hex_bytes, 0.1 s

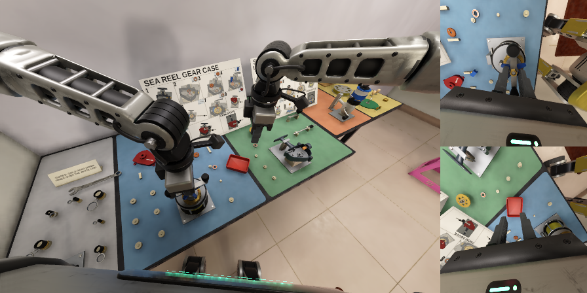R 107 325 317, 0 100 0, -9 0 -100, 28. L -83 357 166, 0 100 0, 20 0 -98, 22. Base. Head 4 50. Camera 1307, 0 77 64, 100 0 0

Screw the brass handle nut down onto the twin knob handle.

800800800800800800BFB80080080080280257FCCC800800800800800
